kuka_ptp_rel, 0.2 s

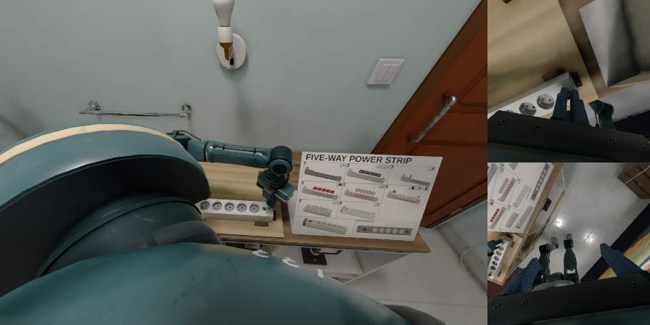R joints 134 48 -104 111 -57 98 -118, 367 -196 437, 0 0 -100, 0 -100 0, 110. L joints 40 52 -59 118 60 -93 61, 368 223 92, 0 0 -100, 8 -100 0, 8. Torso joints 449. Base. Head 47 45. Camera 85 60 600, 48 52 -70, 73 -68 0

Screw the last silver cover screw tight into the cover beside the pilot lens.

L: PTP_REL {A1 -0.09, A2 -0.09, A3 -0.10, A4 0.07, A5 -0.15, A6 0.02, A7 0.16}
L: GRIP(0.0)
